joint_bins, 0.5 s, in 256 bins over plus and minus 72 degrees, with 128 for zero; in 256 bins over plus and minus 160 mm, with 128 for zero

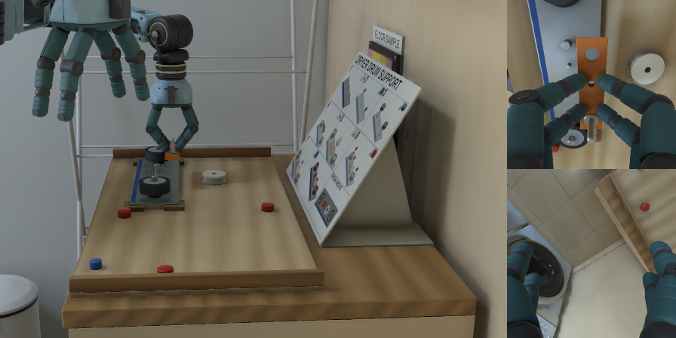R joints 119 -8 -120 32 -47 99 125, 570 -19 304, 0 0 -100, 0 100 0, 112, tips 19 -66 131, 19 66 131, -19 66 131, -19 -66 131. L joints 83 113 -90 118 -91 82 40, 294 507 92, 0 0 -100, 82 58 0, 11, tips 19 14 128, 19 -13 129, -19 -13 129, -19 13 129. Torso joints 736. Base. Camera 1146 -657 473, -47 83 -29, 87 50 1

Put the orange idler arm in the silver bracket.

128 128 128 128 128 128 128 255 128 128 128 128 128 128 128 128 128 128 128 128 129 135 123 138 125 125 130 0 128 128 128 128 128 128 128 128 128 128 128 128 128 128 128 128
